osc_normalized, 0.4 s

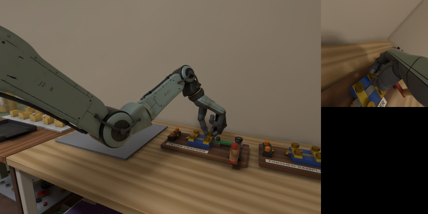R 753 -285 69, 1 0 -100, 46 -89 0, 12, tips 12 40 147, 32 67 149, 8 73 150, -14 52 68. Base. Camera -17 -432 362, 87 43 -24, 44 -90 0

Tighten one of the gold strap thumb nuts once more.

[0.000, -0.003, -0.002, -0.006, 0.003, -0.398, 0.99, 0.020, 0.003, -0.001, 0.000, 0.000, 0.000, 0.001, -0.009, -0.002, 0.000, 0.000, 0.000, 0.000, 0.000, 0.000]
